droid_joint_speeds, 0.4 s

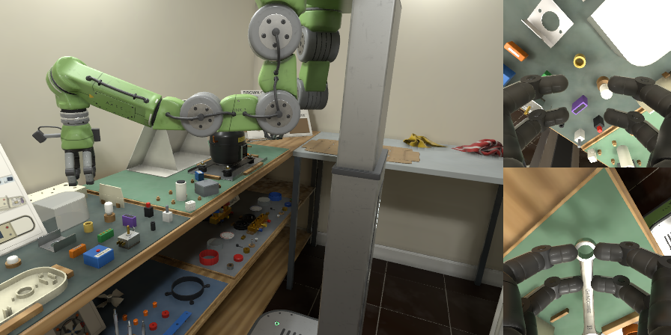R joints 55 13 65 15 141 119 -58, 375 -614 881, -1 4 -100, -80 60 3, 13, tips 18 -15 130, 18 14 130, -18 11 130, -18 -12 130. L joints 26 -5 79 36 125 143 -127, 495 388 952, 1 -2 -100, 71 -71 3, 35, tips 18 26 131, 18 -25 131, -18 -26 131, -18 25 130. Torso joints 722. Base. Camera -211 956 1248, 39 -87 -29, -91 -41 2

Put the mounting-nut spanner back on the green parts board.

[0.08, 0.26, -0.39, -0.15, 0.20, -0.40, -0.99, 1.00, 0.000, 0.000, 0.000, 0.000, 0.000, 0.000, 0.000, 0.000, 0.000, 0.000, 0.000, 0.000, 0.00, 0.00, -0.01, 0.01, 0.01, -0.01, 0.00, 0.72, 0.000, 0.000, 0.000, 0.000, 0.000, 0.000, 0.000, 0.000, 0.000, 0.000, 0.000, 0.000, 0.003, 0.000, 0.000, 0.000]
